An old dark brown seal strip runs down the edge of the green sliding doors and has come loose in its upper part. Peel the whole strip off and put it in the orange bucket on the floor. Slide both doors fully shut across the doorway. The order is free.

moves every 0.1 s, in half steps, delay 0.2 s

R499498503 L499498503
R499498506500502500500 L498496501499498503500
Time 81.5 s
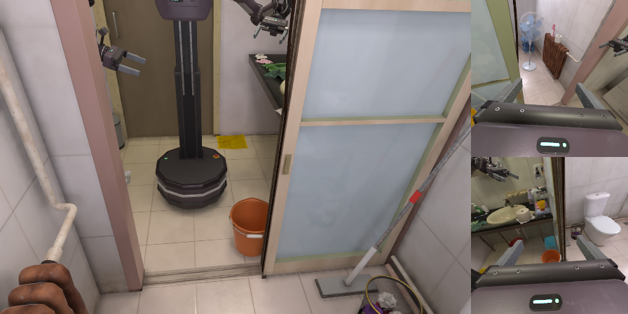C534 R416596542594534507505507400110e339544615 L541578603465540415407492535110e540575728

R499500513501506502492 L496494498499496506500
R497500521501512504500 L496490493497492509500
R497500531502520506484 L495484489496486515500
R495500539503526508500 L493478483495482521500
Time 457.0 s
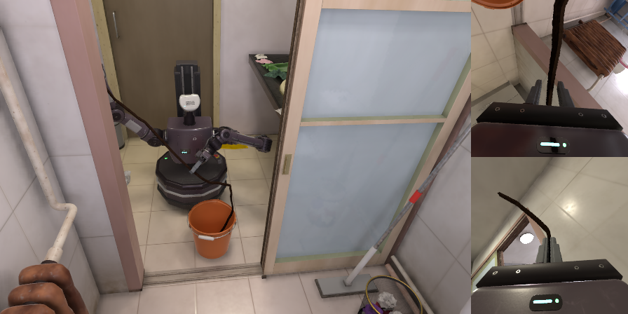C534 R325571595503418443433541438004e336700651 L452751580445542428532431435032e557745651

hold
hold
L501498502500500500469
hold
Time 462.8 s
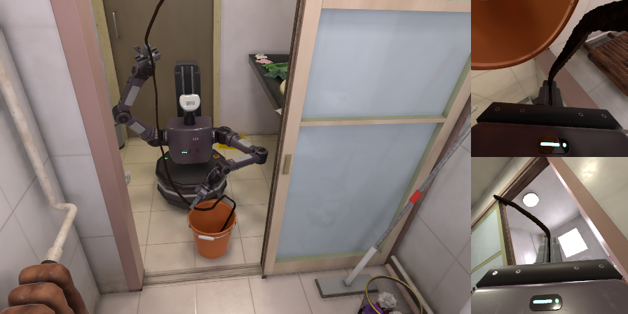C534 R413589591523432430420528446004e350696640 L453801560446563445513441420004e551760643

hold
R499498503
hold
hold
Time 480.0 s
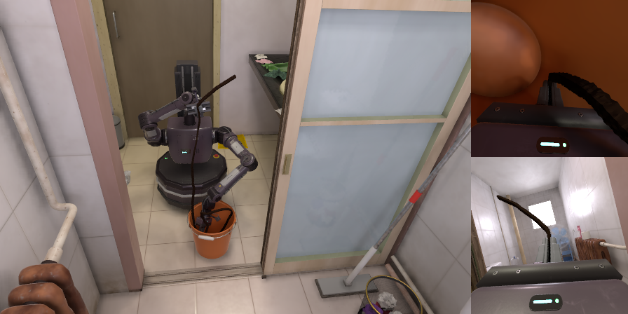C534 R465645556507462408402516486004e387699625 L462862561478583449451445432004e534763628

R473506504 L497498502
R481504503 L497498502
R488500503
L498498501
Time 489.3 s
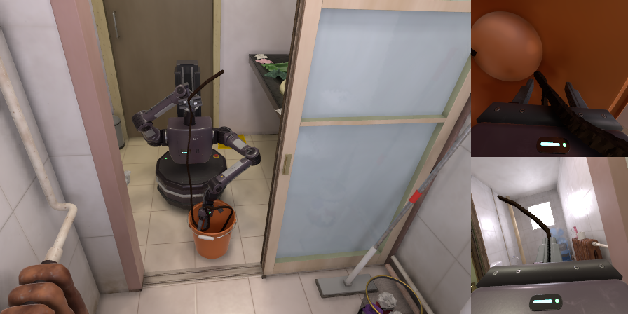C534 R455645571506462408402516486004e381699624 L466847564478587456459451423064e539754631

L499494503500498500500
L500488507499496503500
L501480512499492506500
L501472516498488508503
L499466520497486509500
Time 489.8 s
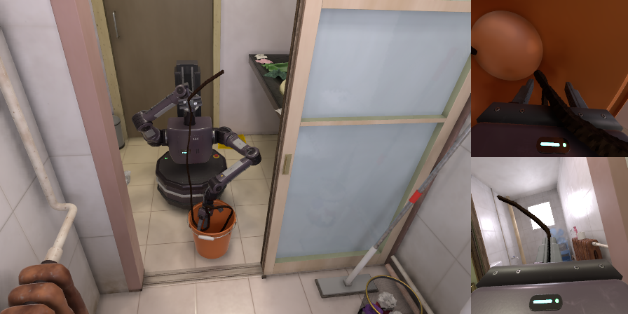C534 R455645571507462408402516486004e381699624 L466845565478587456461451422064e540754632

L501462523496486512504
L500460524496484512500
L500460524498484511506e519488521
L501464523498486511500e518490517
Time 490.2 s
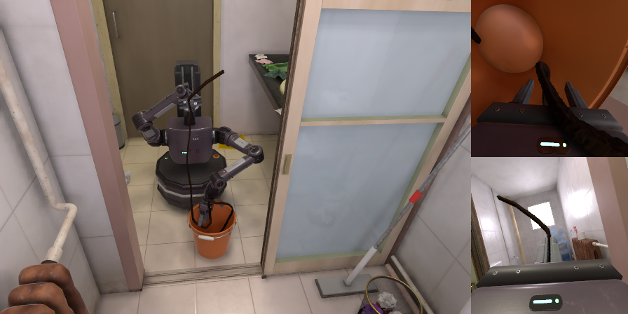C534 R455645571507462408402516486004e381699624 L467838570476584451474446420068e546753637

L501470519497488509500e516494516
L499478513499490506500
L498486508501494504500
L501494504
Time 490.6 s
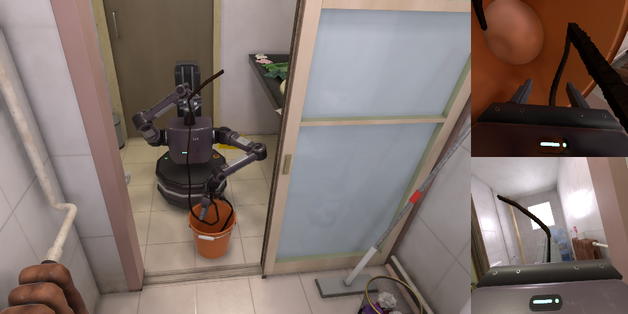C534 R455645571507462408402516486004e381699624 L467831574475581447486443419070e549751640

hold
hold
hold
hold
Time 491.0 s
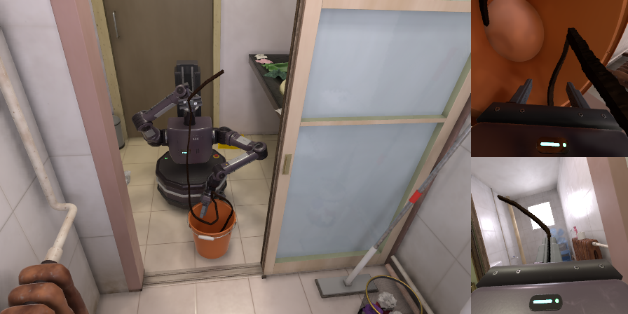C534 R455645571507462408402516486004e381699624 L467830575475581447489443418070e550751641

hold
L498498501
hold
hold
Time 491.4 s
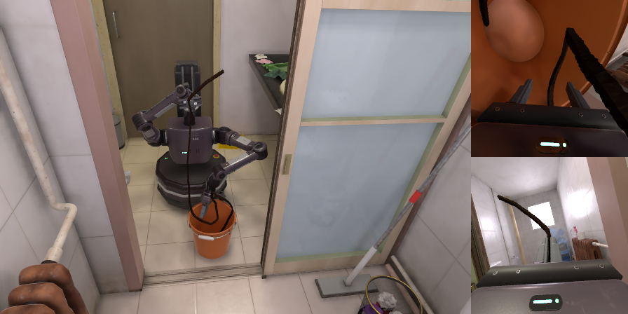C534 R455645571507462408402516486004e381699624 L467830575475581447489443418070e550751641

hold
hold
hold
hold
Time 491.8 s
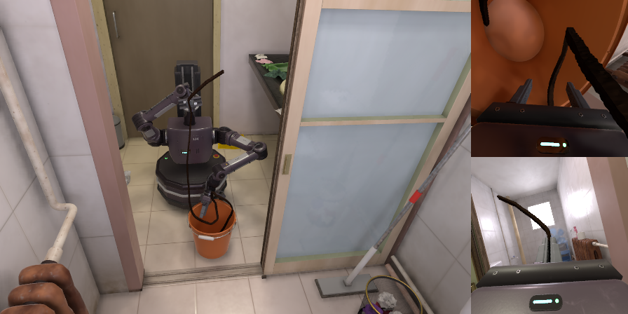C534 R455645571507462408402516486004e381699624 L466830575475581447489443418070e550750641

hold
hold
hold
hold
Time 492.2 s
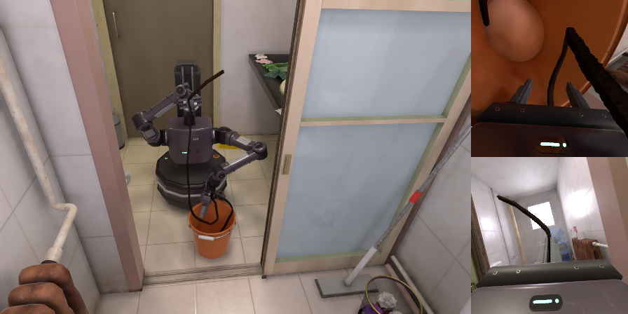C534 R455645571507462408402516486004e381699624 L466830575475581447489443418070e550750641

hold
hold
hold
hold
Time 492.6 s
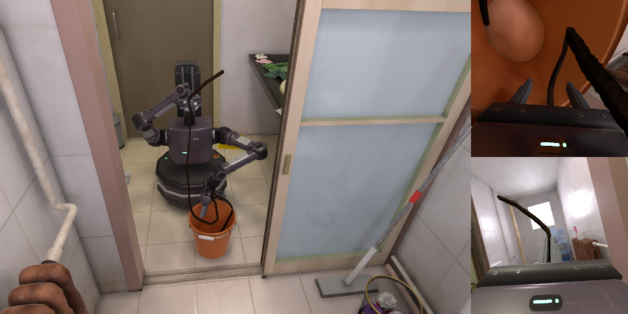C534 R455645571507462408402516486004e381699624 L466830575475581447489443418070e550750641

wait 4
L500498500499500498500
L498496501498500497500
L497494502497498492493
L492492503497498485500
L487490502495498482488
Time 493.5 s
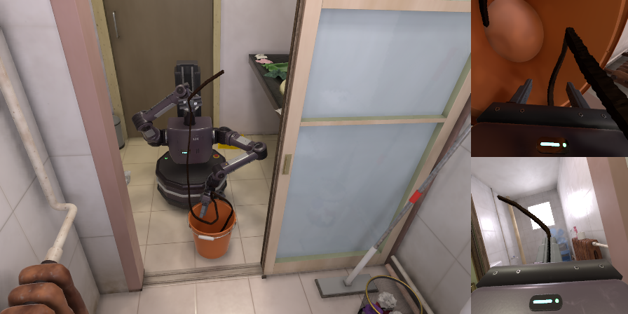C534 R455645571507462408402516486004e381699624 L466829575477581446488443419070e549750640

L487488502494496480500
L488488503495496479494
L489488502496496483500
L493492500496498491500
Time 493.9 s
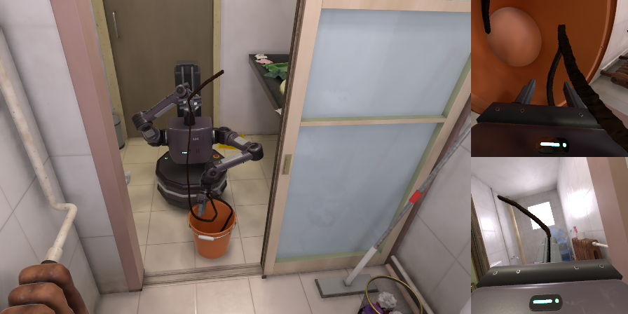C534 R455645571506462408402516486004e381699624 L464827575490582443481442421056e540747632

L496496501498500494500
hold
hold
L501498502
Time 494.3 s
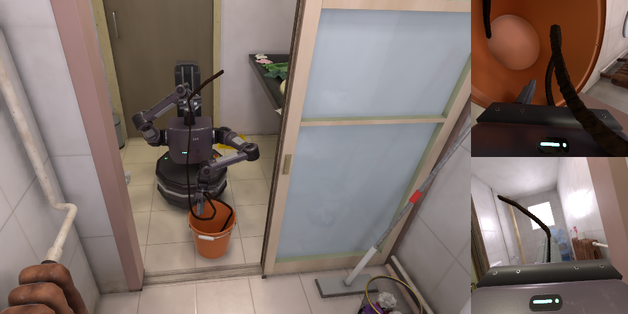C534 R455645571506462408402516486004e381699624 L463826575495581442479442421056e536745629

hold
L498492504
L488456515
L479416526e483446500
L474396532e473410506
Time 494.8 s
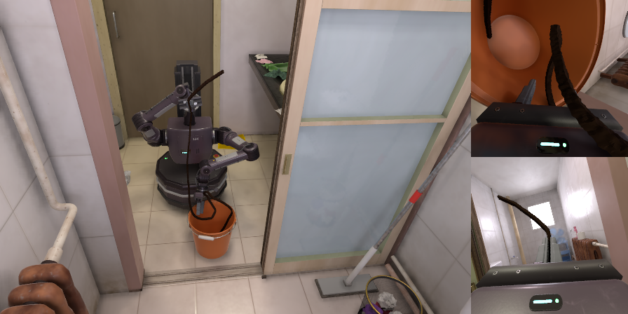C534 R455645571507462408402516486004e381699624 L462823577494581442479442421056e535744629

L476402533e468396517
L487440521e480430516
L494480506
hold
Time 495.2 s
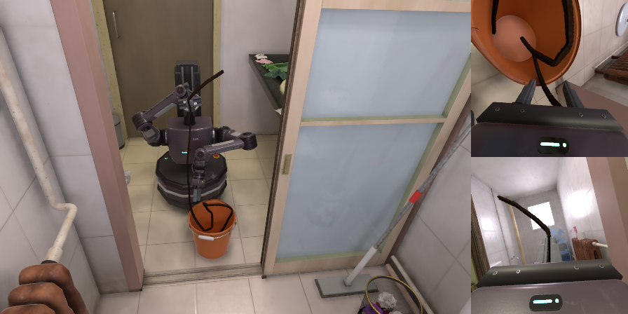C534 R455645571506462408402516486004e381699624 L457804583495581441479442422056e530725632

hold
hold
hold
hold
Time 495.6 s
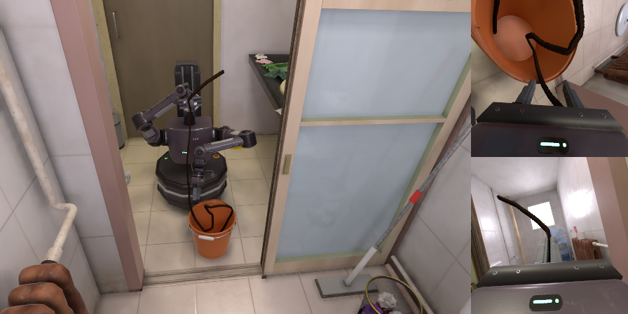C534 R455645571507462408402516486004e381699624 L457804583495581442479442421056e530725632

hold
hold
hold
hold
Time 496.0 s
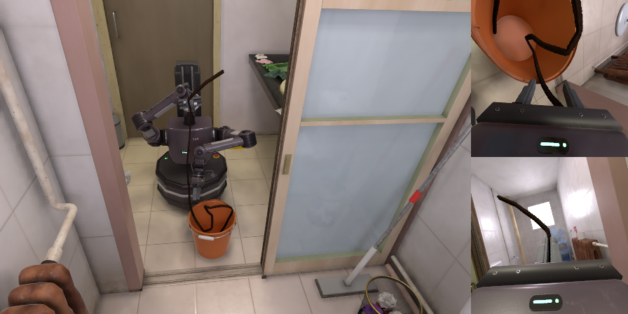C534 R455645571507462408402516486004e381699624 L457804583495581442479442421056e530725632

hold
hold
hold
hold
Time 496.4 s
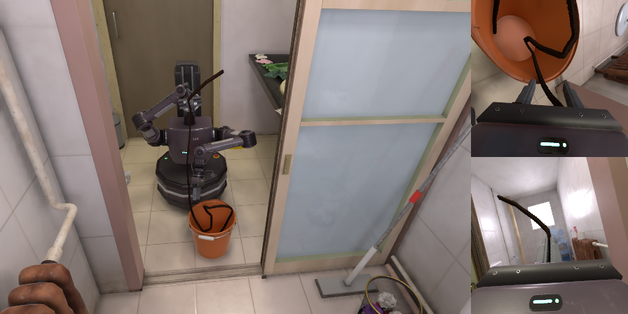C534 R455645571507462408402516486004e381699624 L457804583495581442479442421056e530725632

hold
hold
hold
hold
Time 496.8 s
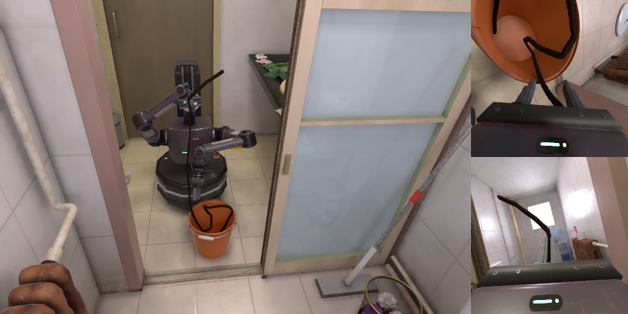C534 R455645571507462408402516486004e381699624 L457804583495581442479442421056e530725632

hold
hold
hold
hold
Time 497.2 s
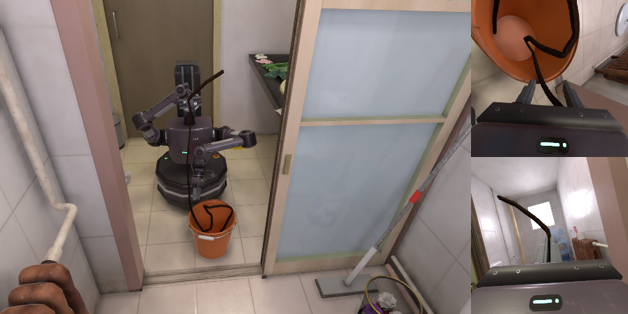C534 R455645571507462408402516486004e381699624 L457804583495581442479442421056e530725632

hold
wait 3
L501496502497504499500
L502494503497508499500
L503490505496514498500
